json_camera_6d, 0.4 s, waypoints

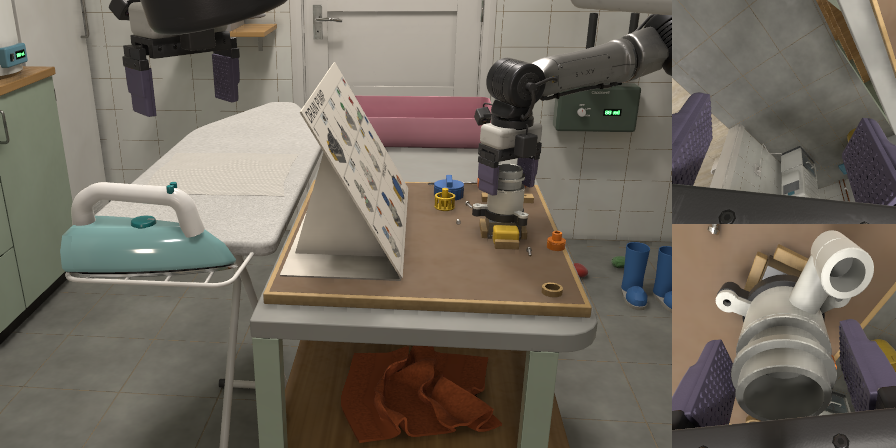R 297 -73 1256, 1 92 38, 88 -19 44, 73. L -170 -145 821, 1 93 38, 77 -25 59, 94. Base. Camera 523, -1 -93 -38
{"right": {"position": [0.297, -0.073, 1.256], "rotation": [-0.480, -0.331, 0.812, 0.877, -0.192, 0.441], "gripper": 0.073}, "left": {"position": [-0.170, -0.145, 0.821], "rotation": [-0.639, -0.280, 0.716, 0.769, -0.251, 0.588], "gripper": 0.094}, "base": [0.000, 0.000, 0.000]}

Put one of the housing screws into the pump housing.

{"right": {"position": [0.290, -0.121, 1.249], "rotation": [-0.480, -0.331, 0.812, 0.877, -0.192, 0.441], "gripper": 0.090}, "left": {"position": [-0.170, -0.145, 0.822], "rotation": [-0.639, -0.280, 0.716, 0.769, -0.251, 0.588], "gripper": 0.094}, "base": [0.000, 0.000, 0.000]}
